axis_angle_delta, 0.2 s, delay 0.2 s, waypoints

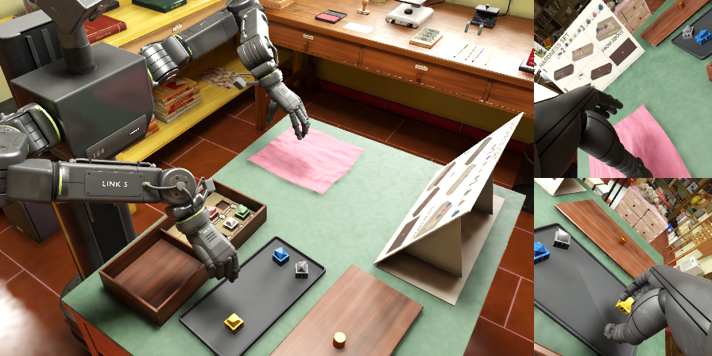R 584 -148 907, -1 0 -100, 100 -9 -1, 23, tips 12 15 104, 12 64 105, 5 37 62, -8 34 55, -17 33 50. L 461 259 970, 0 0 -100, -100 0 0, 81, tips 13 10 103, 18 -89 104, 3 -90 105, -11 -90 102, -24 -88 86. Base. Camera 984 -570 1630, -44 63 -64, 82 57 0

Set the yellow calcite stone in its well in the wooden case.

right position: 4.9 -4.6 -1.8; rotation: -0.01 -0.83 -0.55 0.7; gripper: 2.2; thumb: 0.0 0.0 0.0; index: 0.0 0.0 0.0; middle: 0.0 0.0 0.0; little: 0.0 0.1 0.0
left position: -0.1 0.0 0.0; rotation: 0.68 -0.60 0.43 0.1
base: 0.0 0.0 0.0
